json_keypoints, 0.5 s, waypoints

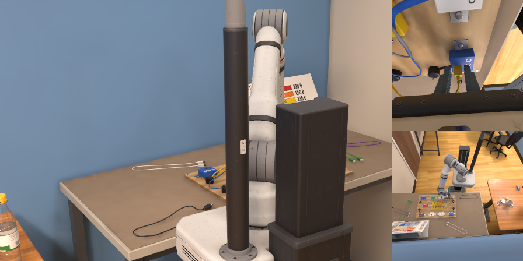R 367 -155 875, -4 52 -85, -100 -7 0, 24. Base. Camera -1044 737 1576, 85 -43 -29, -46 -89 -3
{"arm": {"points": [371.4, -217.5, 977.1, 388.5, -153.0, 875.0, 344.9, -156.1, 875.1]}, "base": [0.0, 0.0, 0.000]}

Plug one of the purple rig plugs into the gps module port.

{"arm": {"points": [386.0, -184.7, 1105.0, 395.0, -161.6, 985.6, 352.5, -153.3, 992.0]}}
